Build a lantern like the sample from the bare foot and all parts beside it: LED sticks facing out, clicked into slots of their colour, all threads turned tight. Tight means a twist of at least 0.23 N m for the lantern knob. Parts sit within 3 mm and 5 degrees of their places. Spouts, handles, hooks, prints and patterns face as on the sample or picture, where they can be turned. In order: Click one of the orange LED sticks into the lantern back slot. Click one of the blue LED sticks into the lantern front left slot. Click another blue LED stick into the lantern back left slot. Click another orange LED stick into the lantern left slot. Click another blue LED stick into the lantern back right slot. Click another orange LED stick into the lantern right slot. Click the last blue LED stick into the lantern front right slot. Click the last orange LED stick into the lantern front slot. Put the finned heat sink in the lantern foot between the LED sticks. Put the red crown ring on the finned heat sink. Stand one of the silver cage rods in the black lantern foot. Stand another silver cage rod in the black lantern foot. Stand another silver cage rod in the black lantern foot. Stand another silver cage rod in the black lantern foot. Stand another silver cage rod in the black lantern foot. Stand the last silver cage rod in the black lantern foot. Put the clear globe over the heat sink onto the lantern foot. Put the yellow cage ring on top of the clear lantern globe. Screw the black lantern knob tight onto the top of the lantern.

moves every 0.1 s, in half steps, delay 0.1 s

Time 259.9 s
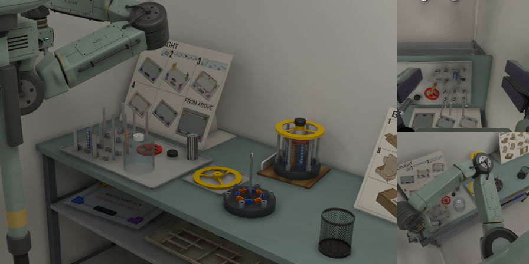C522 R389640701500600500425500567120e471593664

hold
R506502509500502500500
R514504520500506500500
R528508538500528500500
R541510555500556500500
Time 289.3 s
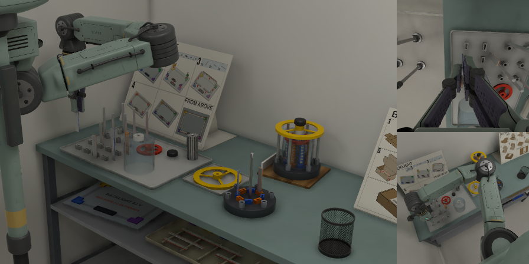C522 R414663719500600501562499579003e478602655

R613466471498490501500
R631488466498488501500
R630496464499486498500
R628500465499486498500
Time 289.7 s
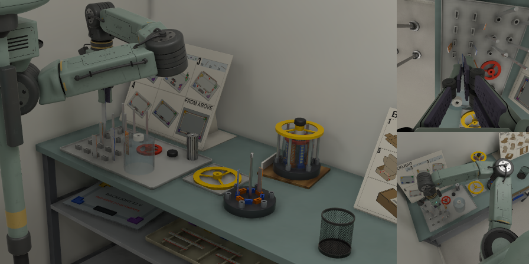C522 R438658713499600500555500584003e483604634

R632500463499486498500
R628500460499486498500
R627498457499486498500
R625498451499486498500
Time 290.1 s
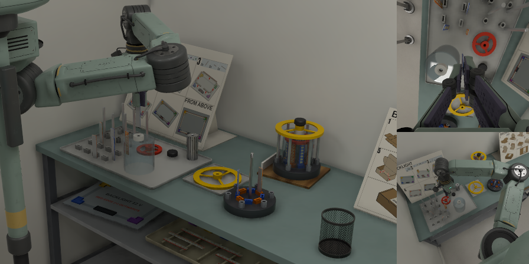C522 R465658704499600500546500589003e484608617

R622498443499486498500
R620498433499486498500
R612498430499486498500
R609498423499484498500
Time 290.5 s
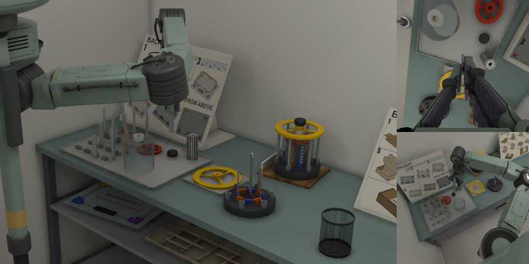C522 R492657690500600500536500593003e483610602

R601498417500484500500e480482437
R598498410500486500500
R596496406499486498500
R596498404499486498500
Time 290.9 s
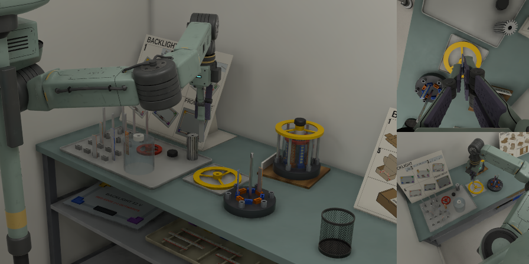C522 R510657673500600500527500596003e478609589

R593498408499486498500
R588498412499488498500
R585498415499492498500
R569500430498494501500
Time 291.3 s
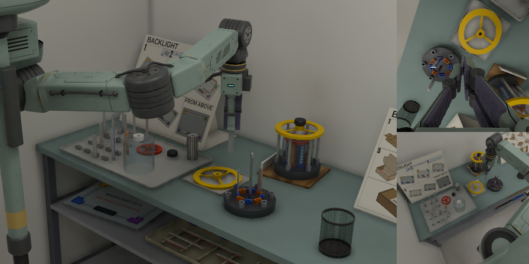C522 R528657655500600501519499598003e475610583

R555500444
R540500460
R527498475
R513500489499500498500
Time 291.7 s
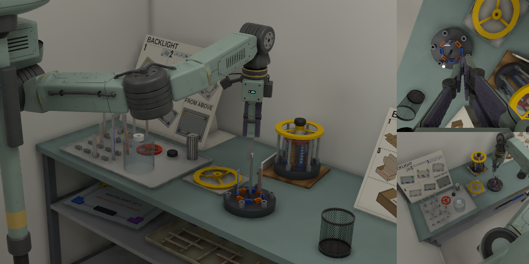C522 R537656646499600500518500598003e475610582

R503500497
hold
hold
R501510502
R501526502502500499500
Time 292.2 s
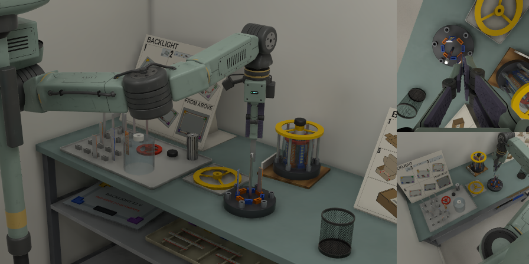C522 R538657645500600500517500598003e475610582

R499548503
R500560500
R500564500
R500558500
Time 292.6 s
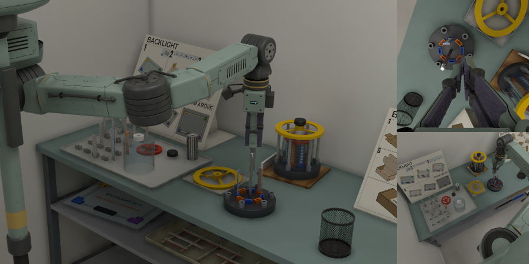C522 R538667645500600500517500598003e475616580

R500544500
R500532500
R500524500
R500520500
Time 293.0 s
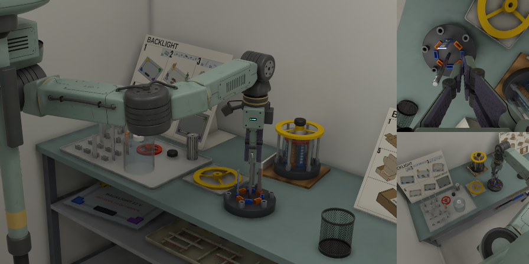C522 R538675645500600501517499598003e475620580

R500518500
R500518500
R500520500
R500522500
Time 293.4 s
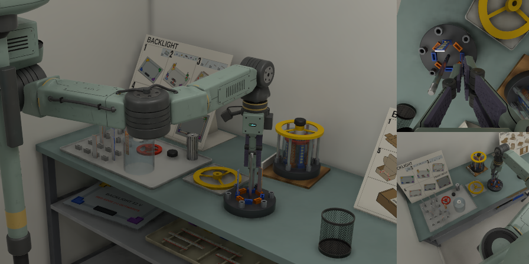C522 R538678645500600501517499598003e475621580

R500518500
R500516500
R500512500
R500506500
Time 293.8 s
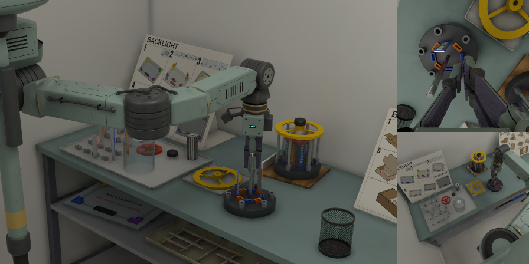C522 R538679645500600501517499598003e475621580

R500500500
R500496500
R500494500
hold
hold
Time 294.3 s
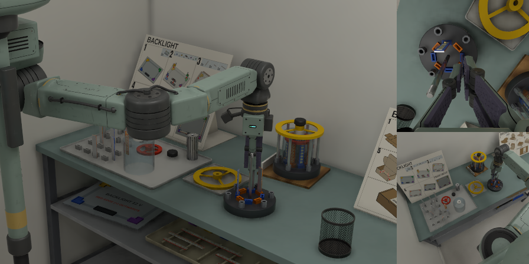C522 R538679645500600501517499598003e475621580

R500500500
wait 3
R500500500500500500510
R500500500500500500503
R500494500
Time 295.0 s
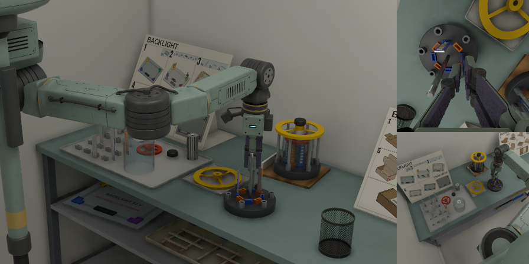C522 R538679645500600501517499598013e475621580

R500478500
R493458505
R475440514
R449440529500502500500
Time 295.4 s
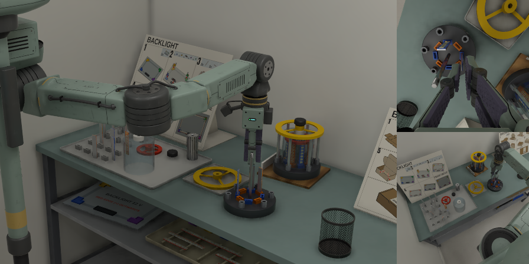C522 R536671647500600501517499598008e475617580

R416460548500504500500
R391486562498506501500
R378500567499508503500
R376504568501508502500
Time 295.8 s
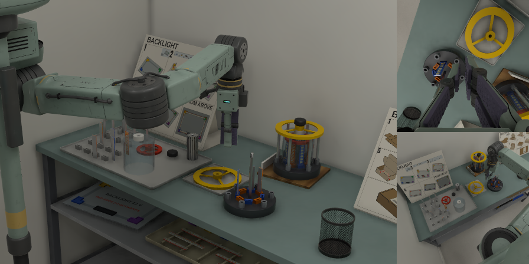C522 R516666658501600500521500598008e474613578

R376506568501508502500
R377506570501508502505
R375506571501508502500
R377506570501508502500e522500545
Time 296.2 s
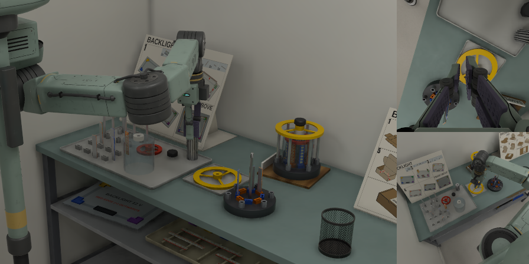C522 R491667672501600500527500596013e476612583

R378506567501508502500e525498557
R379506569501510502500e527496569
R380504567501510502500
R376506568501508502500
